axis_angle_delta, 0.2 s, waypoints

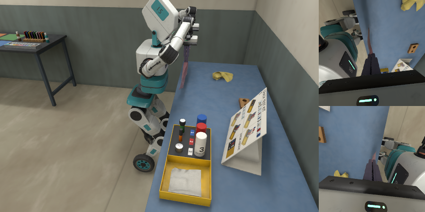R 292 -116 305, 0 10 -99, -100 -2 0, 2. L 285 126 316, 1 -42 -91, 100 2 0, 2. Base. Camera 414 -1517 888, -18 80 -57, 98 21 -1

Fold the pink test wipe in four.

right position: 1.2 0.0 -1.4; rotation: -0.10 -0.99 0.04 0.6; gripper: 0.0
left position: 1.2 0.0 -1.4; rotation: 0.42 -0.59 0.69 0.7; gripper: 0.4
base: 0.0 0.0 0.0
